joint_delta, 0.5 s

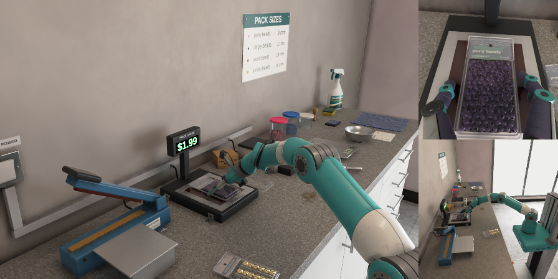R joints 30 60 56 37 34 13, 680 -263 59, 73 -2 -69, 5 -100 8, 98, tips 0 -58 122, 10 49 124, -10 61 123. Torso joints 578. Camera 17 624 645, 58 -73 -35, -78 -62 0

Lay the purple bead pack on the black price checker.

R512407560461537519508t500494500i500514499m500502500
